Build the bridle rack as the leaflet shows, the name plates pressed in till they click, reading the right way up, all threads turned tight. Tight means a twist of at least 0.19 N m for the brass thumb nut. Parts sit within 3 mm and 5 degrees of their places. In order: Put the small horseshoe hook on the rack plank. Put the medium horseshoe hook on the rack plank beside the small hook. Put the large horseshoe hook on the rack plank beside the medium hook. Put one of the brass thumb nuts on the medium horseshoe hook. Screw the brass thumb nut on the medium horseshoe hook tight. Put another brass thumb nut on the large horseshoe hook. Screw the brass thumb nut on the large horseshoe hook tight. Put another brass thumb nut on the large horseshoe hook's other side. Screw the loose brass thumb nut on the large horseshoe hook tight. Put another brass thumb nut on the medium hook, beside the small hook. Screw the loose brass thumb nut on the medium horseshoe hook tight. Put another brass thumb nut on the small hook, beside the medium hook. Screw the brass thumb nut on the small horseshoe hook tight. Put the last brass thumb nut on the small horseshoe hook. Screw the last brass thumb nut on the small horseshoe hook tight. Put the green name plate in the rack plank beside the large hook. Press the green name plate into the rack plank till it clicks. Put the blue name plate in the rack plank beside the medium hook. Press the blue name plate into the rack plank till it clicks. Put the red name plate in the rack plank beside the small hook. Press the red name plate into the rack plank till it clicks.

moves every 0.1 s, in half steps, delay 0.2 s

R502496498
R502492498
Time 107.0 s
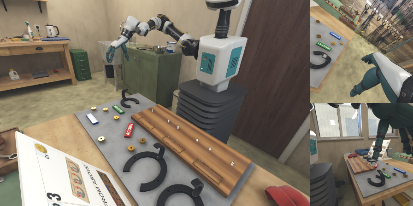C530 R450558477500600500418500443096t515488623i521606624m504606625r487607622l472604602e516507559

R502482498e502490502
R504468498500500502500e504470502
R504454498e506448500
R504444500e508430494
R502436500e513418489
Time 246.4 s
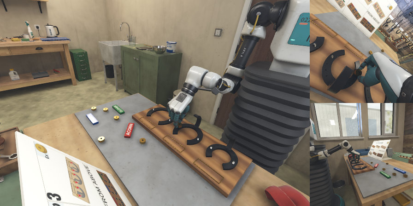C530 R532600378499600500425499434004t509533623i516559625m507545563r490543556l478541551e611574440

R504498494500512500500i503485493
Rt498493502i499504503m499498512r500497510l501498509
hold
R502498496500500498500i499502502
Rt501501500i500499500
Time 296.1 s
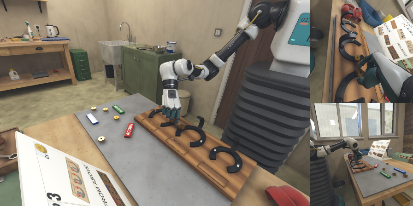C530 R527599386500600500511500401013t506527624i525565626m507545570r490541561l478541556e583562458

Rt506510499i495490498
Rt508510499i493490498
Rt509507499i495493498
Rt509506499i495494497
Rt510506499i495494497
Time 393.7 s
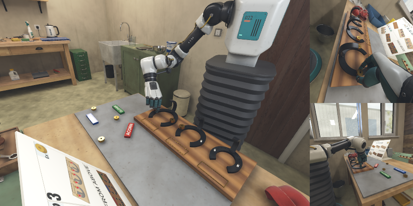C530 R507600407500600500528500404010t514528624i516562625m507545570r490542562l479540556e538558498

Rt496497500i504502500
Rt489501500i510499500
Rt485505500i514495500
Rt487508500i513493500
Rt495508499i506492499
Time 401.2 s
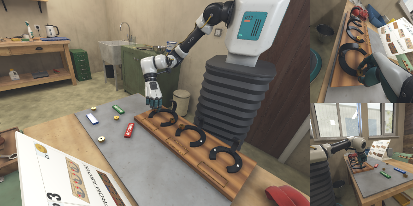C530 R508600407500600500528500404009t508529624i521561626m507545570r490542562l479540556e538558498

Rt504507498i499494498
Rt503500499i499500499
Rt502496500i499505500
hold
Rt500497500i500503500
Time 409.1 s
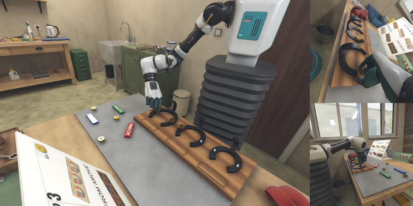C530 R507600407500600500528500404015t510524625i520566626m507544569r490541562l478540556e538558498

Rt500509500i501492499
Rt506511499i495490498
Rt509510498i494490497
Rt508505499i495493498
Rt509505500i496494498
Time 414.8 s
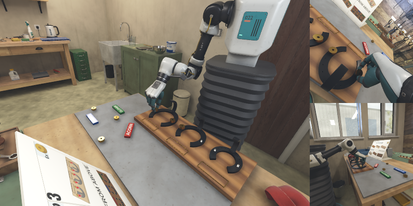C530 R507599408500600500432500427008t512530624i521560625m507546562r490542556l478542551e569572487

hold
hold
Rt513527489i502479491
Rt511528490i503480492
Rt507517495i502488496
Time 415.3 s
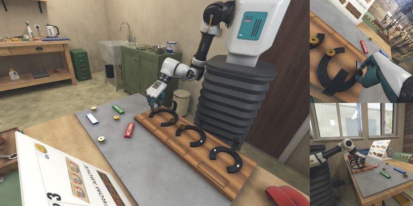C530 R507600407500600500428500431010t517528624i516560625m507546562r490542556l478542551e573573484

Rt501503499i501498499
Rt499498500i500501500
Rt500496500i500503500
Rt500493500i500508500m500500502r500499501l500499501
Rt499493500i499511500m500497504r500499504
Rt499496500i500508500m500498507l501498505
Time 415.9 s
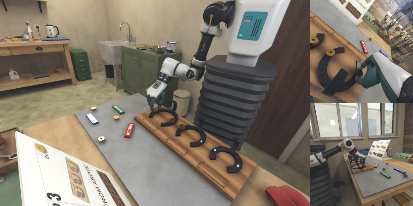C530 R507599407500600500428500431014t516525624i516563625m507546562r490542556l478542551e573573484

Rt499499500m499498508r500499507l501499504
Rt499501500i500500501m499500506
R502496498i499500500m499501505r500499505l501499503
R502488498r500500502
R502470498r500500502l500499503
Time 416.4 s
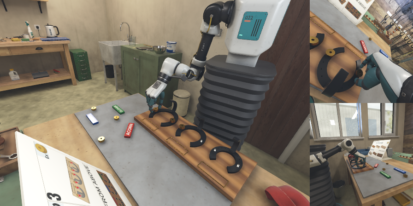C530 R507600407500600500427500431023t516520624i516573625m506543571r490541563l479540555e573573484

R490452498
R456442500
R418448504l500501501
R383466508
R367484510
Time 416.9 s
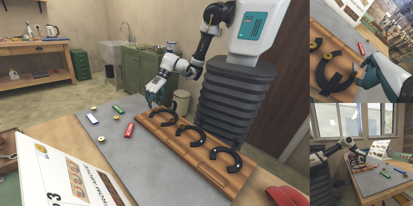C530 R505592407500600500427500431023t515521624i515573625m506544574r490540566l479538559e567572484

R361492509
R363494507
R361494507500502502500
R361494507
R361496509
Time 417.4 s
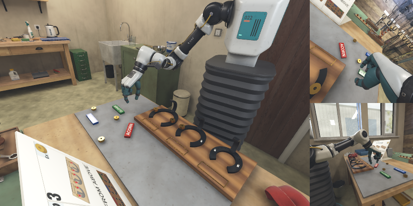C530 R475588410501600500427501431023t515521624i515573625m506544574r490540566l478539560e535558492

R361498509
R365504509
R378510506500502502500
R402520505
R432526503
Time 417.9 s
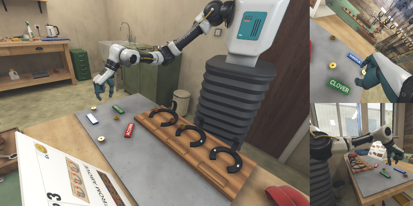C530 R441588412501600500427501432023t515521624i515573625m506544574r490540566l478539560e520549479

R466528500
R490526498
R502518498
hold
hold
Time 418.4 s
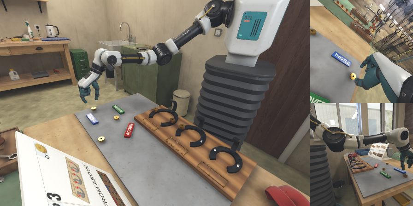C530 R425593413501600500426501433023t515521624i515573625m506544574r490540566l478539560e515544465

R504498500
hold
hold
hold
hold
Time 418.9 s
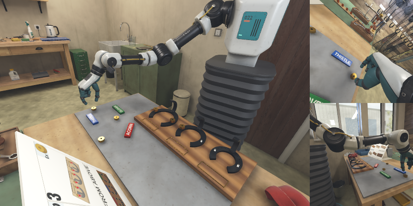C530 R425595413500600500426500433023t515521624i515573625m506544574r490540566l478539560e515544464

hold
R506494502
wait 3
R504508502
R506522506
R508540506
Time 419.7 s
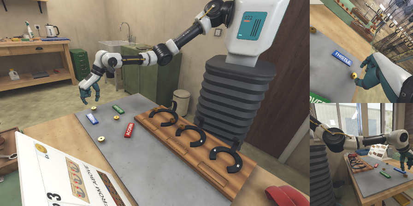C530 R426595413500600500426500433023t515521624i515573625m506544574r490540566l478539560e515545465

R506544506498500500500
R506538504
R504524502
R504512500500500502500
R504506500
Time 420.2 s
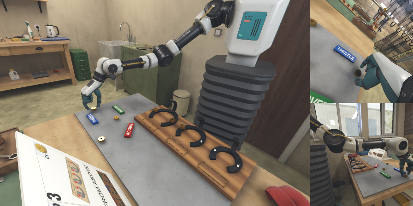C530 R426604414500600500426500433023t515521624i515573625m506544574r490540566l478539560e516546463

hold
hold
hold
Rt500505500i500496500
hold
Ri500496500
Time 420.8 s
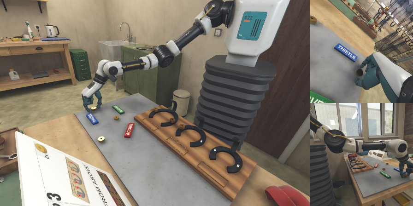C530 R426606414500600500426500433023t515521624i515573625m506544574r490540566l478539560e517546462

Rt500504500i500496500
Rt500504500i500496500
Rt500504500i500496500
Rt500504500i500495500
Rt500504500i500495500
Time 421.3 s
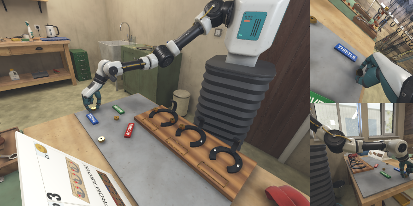C530 R426606414500600500426500433013t515528624i515567625m506544574r490540566l478539560e517546462

Rt500499500i500499500
Rt500506498i501494498m500500499r500500499l500500499
Rt501513496i502488496m500500497r500500497l500500497
Rt501518495i502484495l501500497
R502492500t501516495m500500497r500500497
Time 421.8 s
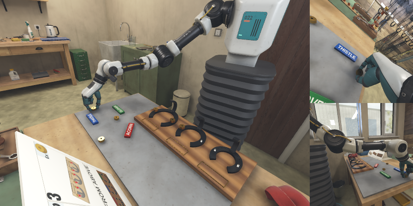C530 R426606414500600500426500433009t515530624i516564625m506544574r490540566l478539559e517546462

R502476500t501516495i502484495m500500497r500500497l501501498
R508456500500498500500m500500497l501500498
R533438490500496500500m500500497r500500497l500500498
R561430477500494500500m500500497r500500497l500500498
R590428464500492500500
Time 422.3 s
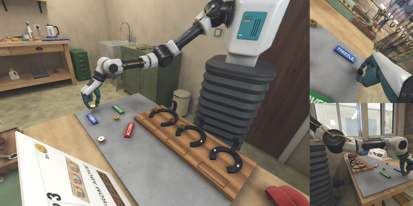C530 R426602414500600500427500432008t515531624i515564625m506544569r490540561l479540555e517546464

R604430459500492500500m500500497r500501497l500501498
R612434453500490498500
R613436451500490498500m500500497l500501498
R602442457500490498500m500501498r499501499
R588450462
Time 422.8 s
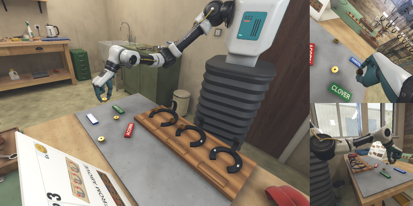C530 R448586405499600500431499427008t515531624i515564625m506544565r491541557l479541552e522552476

R565464473500494498500
R543476480r500501499l500501500
R522486491
hold
hold
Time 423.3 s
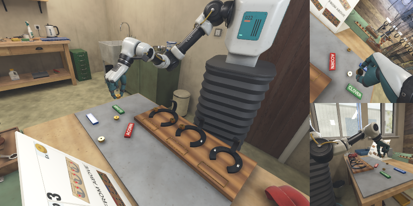C530 R464578398500600500435500424008t515531624i515564625m506545563r490542556l478542551e527556476

hold
R502496498
hold
B497502506
B492505518
B484509533
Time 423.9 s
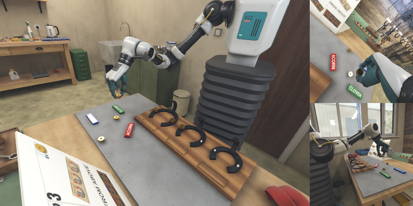C530 R465577398500600500435500424008t515531624i515564625m506545563r490542556l478542551e528557475

B477512547
B470515559
B466516568
B463518574
B463518576
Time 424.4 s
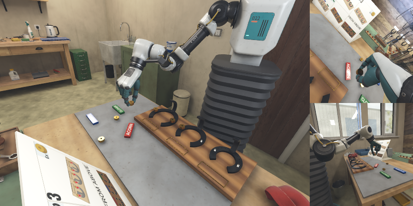C530 R484577381500600500447500415008t515531624i515564625m506545563r490542556l478542551e533557469

B462518576
B465517572
B469515564
R502496502 B474513554
B480510540
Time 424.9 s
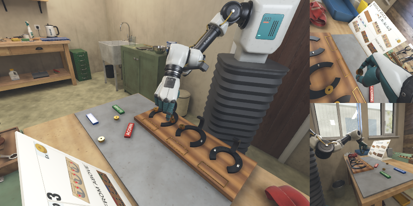C530 R523577360500600500471500404008t515531624i515564625m506545563r490542556l478542551e547557457

B488507525
B495503511
hold
hold
hold
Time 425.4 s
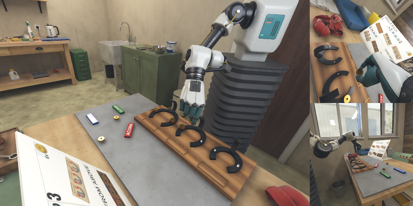C530 R539577355500600500481500402008t515531624i515564625m506545563r490542556l478542551e555556453

hold
hold
hold
hold
hold
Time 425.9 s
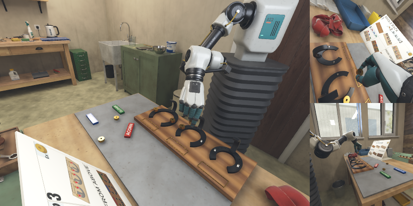C530 R539577355500600500481500402008t515531624i515564625m506545563r490542556l478542551e555557453

R504498500
R516508503
R530522503500498500500
R548542506
R556554507500496500500
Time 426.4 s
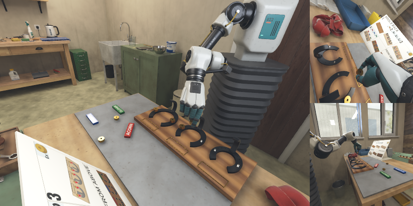C530 R540579355500600500481500402008t515531624i515564625m506545563r490542556l478542551e556557453

R552558507
R538550506
R522540503500498502500
R512530503
R504520500
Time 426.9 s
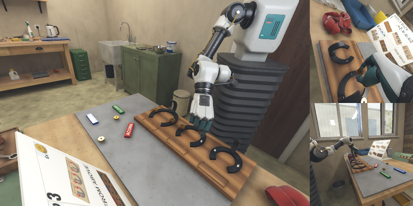C530 R551591356501600500483500401008t515531624i515564625m506545563r490542556l478542551e567565455

R504514502
R502506500
hold
hold
R502496500
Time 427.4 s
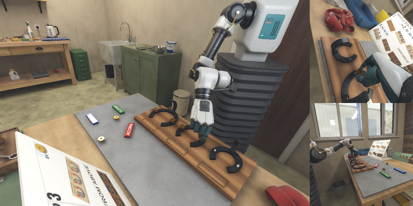C530 R551596356500600500484500401008t515531624i515564625m506545563r490542556l478542551e570566456

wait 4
R502498500
hold
hold
Rt500515495
hold
hold
R504496502
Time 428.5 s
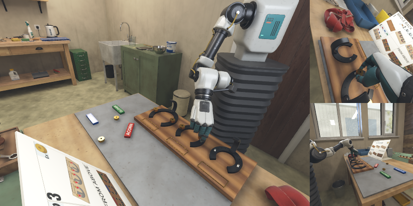C530 R551596356500600500484500401008t515531624i515564625m506545563r490542556l478542551e570566456

R508496502
R510498502
R508500502
R506502502
R504502502
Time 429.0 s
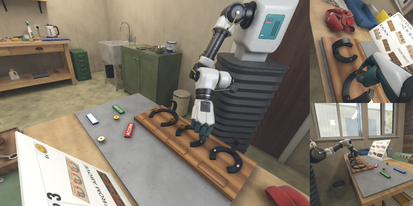C530 R552596356500600500484500401008t515531624i515564625m506545563r490542556l478542551e571567456

R502504500
R502504500
R502506500500504500500
R504504502500508500500
R504502502500520500500
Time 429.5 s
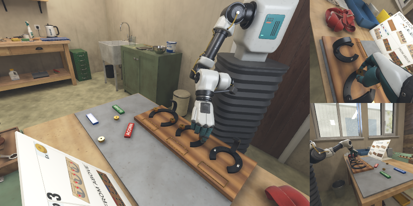C530 R552597356500600500484500401008t515531624i515564625m506545563r490542556l478542551e572567457

R502498500500530500500
R502498500500532500500
R502496500500528500500
R502496502500520500500
R502496502500512500500
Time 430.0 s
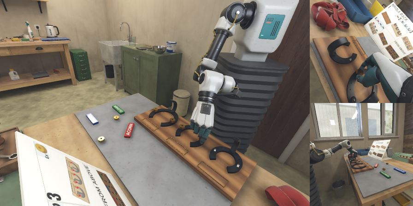C530 R553599356500600500466500406008t514531624i515564625m506545563r490542556l478542551e577569456

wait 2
Rt501508498i501492498m500500501r500500501
Rt500499500i500501500m500500502l500500501
Rt499495500i500505500r500499502l500499502
Rt496496500i504503500m500500503r500499502
Rt490500500i509500500r500499502l501499502
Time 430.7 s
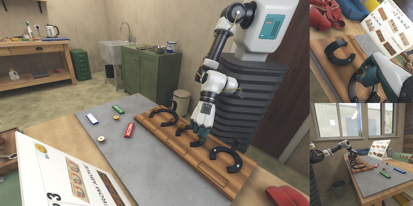C530 R553599356500600500459500409009t514530624i515565625m506545564r490542557l478542551e579569455

Rt487505500i513495500m500500502r500500502l501500502
Rt488508500i512493500m500500502r500500502
Rt495508500i506493500
R502496500t502509499i498492498r500500501l500500501
Rt508510499i494490498m500500501
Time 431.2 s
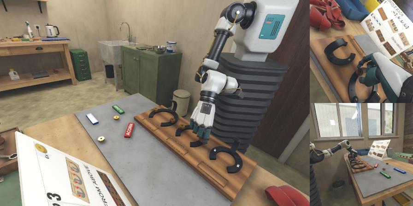C530 R553598357500600500459500409008t501531624i528564625m506545567r490541560l479541554e579569455

Rt509506500r500500501
Rt508505500i496493498
Rt509505499i496494497
Rt509505498i495494497m500500501l500500501
Rt510505498i494494497
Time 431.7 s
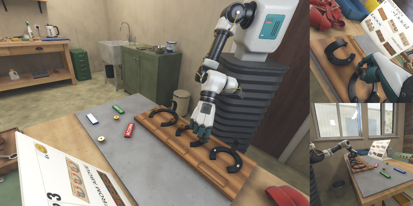C530 R553598356500600500459500409000t502537624i527559626m506545569r490541561l478541555e579569455

Rt511506498i494493497
Rt511507497i494492497
Rt510509497i495492497
Rt509510497
Rt504500500i497500500
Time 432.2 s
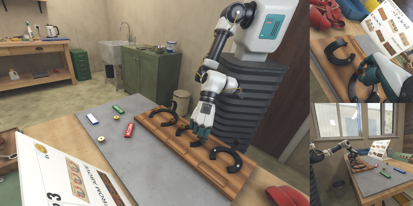C530 R552598356500600500459500409007t509532624i520563625m506545570r490541562l478541556e579569455

Rt503498500i499502500r500500501
Rt502496500i499504500
Rt499497499i500503499
Rt493499500i506501500
Rt487503500i512497500
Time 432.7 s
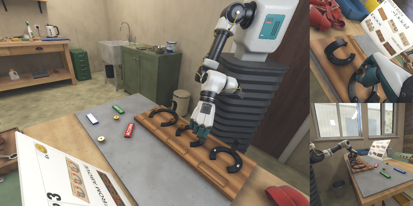C530 R553598356500600500459500409012t515529624i515567625m506545570r490541562l478541556e579569455

Rt485507500i514493500
Rt490508500i509492500
Rt498509499i501492499
Rt506510499i496491498
Rt509510499i494490498
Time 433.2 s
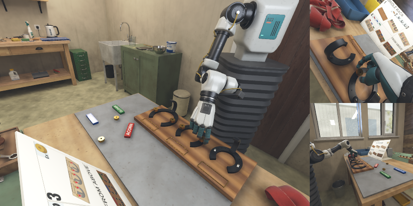C530 R553598356500600500459500409006t499532624i530562625m506545570r490541563l478541556e579569455

Rt509505500i496493498
Ri496494498
Rt509505499i495494497
Rt510505498i494494497
Rt511505498i494494497
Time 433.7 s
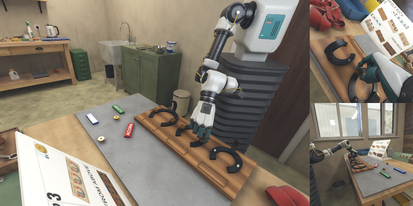C530 R553598356500600500459500409000t502537624i527559626m506545570r490541563l478541556e579569455

Rt512507497i494493497
Rt511508497i494492497
Rt511509497
hold
Rt504500500i499501500
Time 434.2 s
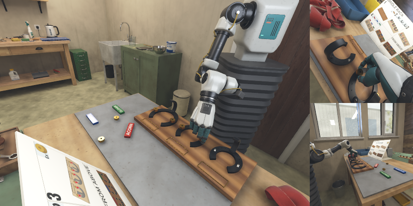C530 R553598356500600500459500409007t508532624i520564626m506545570r490541563l478541556e579569455

Rt502497500i499504500
Rt501496500
Rt496498500i504502500
R502498500t489501500i510499500
Rt485506500i514495500
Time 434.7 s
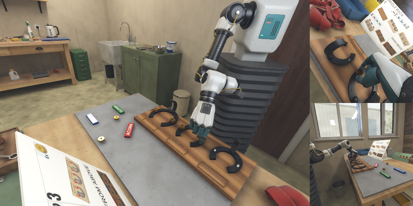C530 R553598356500600500459500409013t515528624i515568625m506545570r490541563l478541556e579569455

Rt487508500i511493500
Rt495509499i504492499
Rt504510499i498491498
Rt509511498i495489497
Rt509506500i495492498
